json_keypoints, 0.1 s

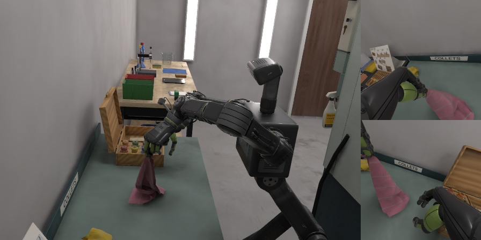R 443 -44 138, 4 38 -92, 100 -4 2, 33, tips 15 23 124, 24 71 125, 6 71 125, -10 40 66, -22 39 60. L 508 156 230, 17 -14 -98, -74 -67 -3, 0, tips 14 -40 126, 23 -44 124, 7 -53 128, -11 -43 56, -22 -41 51. Base. Camera 484 1286 792, -7 -93 -35, -100 5 7
{"right": {"points": [438.7, -89.7, 248.6, 416.6, -42.5, 137.4, 469.2, -44.8, 138.4], "thumb": [15.0, 23.1, 124.0], "index": [23.6, 70.8, 125.1], "middle": [6.5, 70.7, 124.9], "ring": [-9.9, 40.5, 66.3], "little": [-21.6, 39.1, 59.9]}, "left": {"points": [487.4, 173.0, 347.0, 500.5, 149.4, 229.6, 515.3, 162.8, 230.3], "thumb": [14.4, -40.3, 126.0], "index": [23.1, -44.5, 123.7], "middle": [7.3, -53.0, 127.5], "ring": [-10.5, -43.3, 55.7], "little": [-22.1, -41.5, 50.5]}, "base": [0.0, 0.0, 0.000]}

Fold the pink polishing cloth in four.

{"right": {"points": [437.2, -69.8, 247.8, 413.0, -33.4, 132.9, 466.1, -34.3, 133.7], "thumb": [15.1, 22.4, 123.9], "index": [23.6, 71.6, 125.0], "ring": [-9.9, 40.5, 66.7], "little": [-21.4, 39.2, 60.0]}, "left": {"points": [495.7, 186.9, 333.9, 508.9, 164.4, 216.3, 524.4, 177.0, 217.4], "thumb": [19.1, -80.2, 107.2], "index": [18.6, -32.9, 117.3], "middle": [3.6, -32.1, 115.5], "ring": [-10.7, -43.5, 55.6], "little": [-21.6, -41.5, 50.4]}}
